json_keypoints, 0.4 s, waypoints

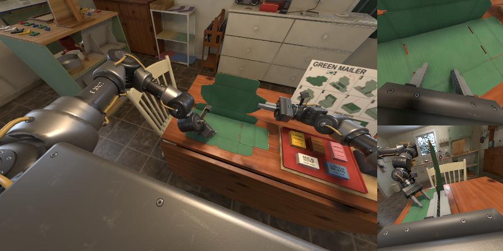R 628 -147 897, 0 100 -4, 100 0 1, 3. L 508 44 768, 54 -38 -75, -58 -82 0, 56. Base. Head 20 55. Camera 115 25 1320, 55 20 -81, 34 -94 0
{"right": {"points": [627.6, -267.4, 901.5, 616.6, -147.4, 897.1, 639.6, -147.5, 897.3]}, "left": {"points": [443.2, 89.6, 857.8, 486.6, 12.7, 768.1, 530.2, 74.6, 768.1]}, "base": [0.0, 0.0, 0.000], "head": [0.351, 0.952]}

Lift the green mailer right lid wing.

{"right": {"points": [675.4, -266.1, 885.6, 679.5, -145.5, 884.3, 702.3, -149.2, 872.2]}, "left": {"points": [445.8, 88.6, 844.1, 486.3, 12.9, 752.2, 530.5, 74.4, 752.1]}}
